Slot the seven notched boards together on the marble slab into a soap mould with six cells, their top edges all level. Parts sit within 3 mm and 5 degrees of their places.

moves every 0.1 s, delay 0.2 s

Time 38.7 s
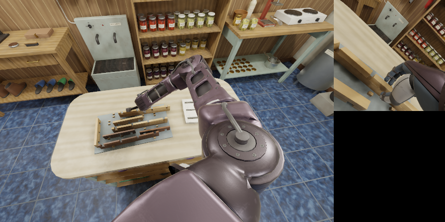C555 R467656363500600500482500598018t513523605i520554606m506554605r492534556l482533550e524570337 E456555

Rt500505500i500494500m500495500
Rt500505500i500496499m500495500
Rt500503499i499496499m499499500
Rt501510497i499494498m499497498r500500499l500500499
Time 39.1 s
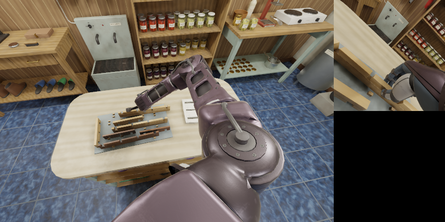C555 R467656364500600501483499598009t513527605i521549606m506549606r492534556l482533550e524570337 E456555

Rt502516494i498491497m499494497r500500497l500500498
Rt502520493i498489496m500492496l501500498
Rt502519493l501500498
Ri497488496m499491496r500500498l501501498
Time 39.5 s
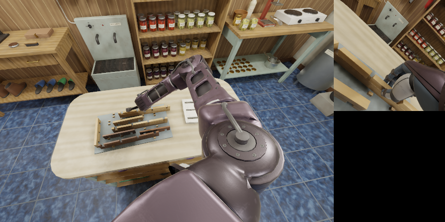C555 R467656363500600500483500598007t513528605i521548606m505549605r492534554l482533549e524570337 E456555

Rt502519493r500500498
Rm499492496r500500498l500500498
hold
Rr500500498l501498499
Ri498491496
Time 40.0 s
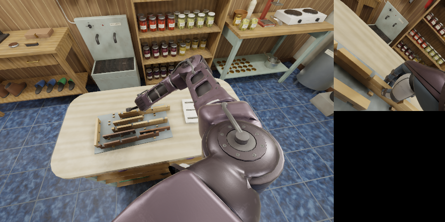C555 R467656363500600500482500598007t512528605i520547606m505548605r492534551l482533546e524570337 E456555

hold
hold
hold
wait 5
R500488499
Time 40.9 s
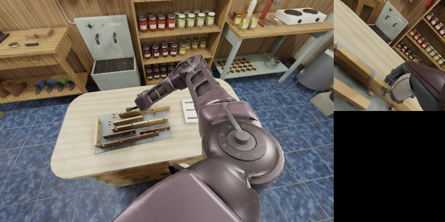C555 R467656363500600500482500598007t512528605i520548606m505548605r492534550l483532545e524570337 E456555

R500476499
R500463499e511476505
R504456499
R520461503
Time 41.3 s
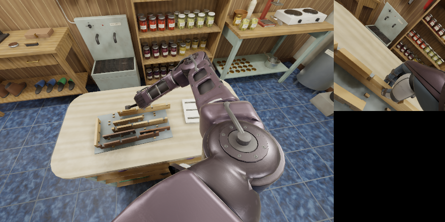C555 R467648363500600501483499598007t512528605i520548606m505548605r492534550l483532545e526564338 E456555

R538472507500501500500
R549486510500502500500
R552493511e545492490
R553498511500502500500
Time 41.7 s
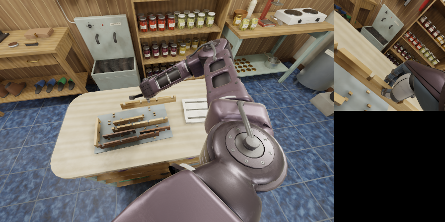C555 R480636366500600501484499599007t512528605i520548606m505548605r492534550l483532545e542557337 E456555

R553499510
R554500511500502499500
R553499511500502499500
R553499511500502500500
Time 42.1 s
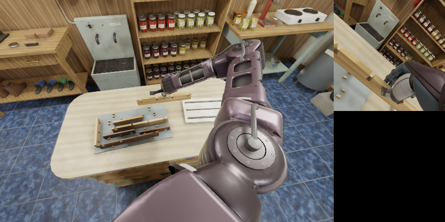C555 R502636371500600500486500599007t512528605i520548606m505548605r492534550l483532545e561555331 E456555

R553499511500502500500
R554499511500502499500
R553499512500502499500
R553499512500502500500
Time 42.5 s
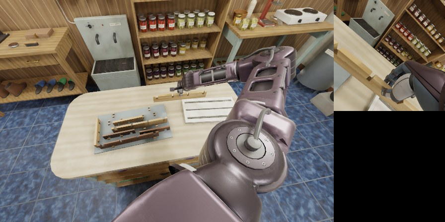C555 R525636376500600500489500599007t512528605i520548606m505548605r492534550l483532545e575555321 E456555

R553499511501502500500
R553499511501502500500
R552500511500502500500
R548502510
